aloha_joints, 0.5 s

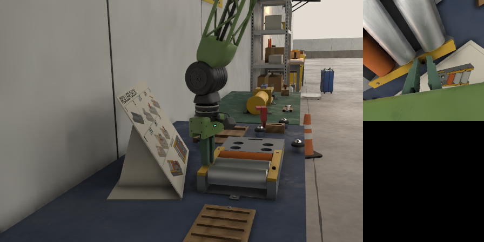R joints -13 43 113 0 24 1, 777 171 55, 0 0 -100, -21 98 0, 16. Torso joints 694. Base. Camera 130 893 384, 70 -68 -21, -70 -71 -3
[-0.233, 0.751, 1.966, 0.006, 0.424, 0.015, 0.15, 0.694, 0.000, 0.000, 0.000]

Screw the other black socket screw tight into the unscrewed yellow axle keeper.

[-0.233, 0.751, 1.965, 0.007, 0.427, -0.797, 0.15, 0.694, 0.000, 0.000, 0.000]
